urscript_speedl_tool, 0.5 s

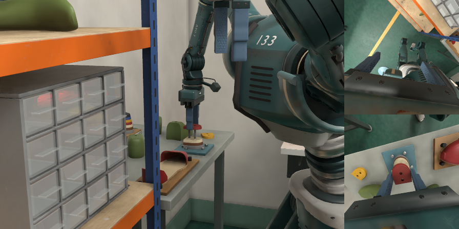R 63 372 1496, -1 100 -1, -35 -1 -94, 48. L 87 60 721, 0 100 1, -11 -1 99, 110. Base. Camera 460, 0 22 98, 100 1 0

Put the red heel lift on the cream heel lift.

speedl(in_tool([-0.001, 0.000, 0.015, 0.00, 0.00, 0.00]), a=5) # right
rq_move(173) # right
speedl(in_tool([0.000, 0.000, 0.000, 0.00, 0.00, 0.00]), a=5) # left
rq_move(0) # left
set_base([0.000, 0.000, 0.000])
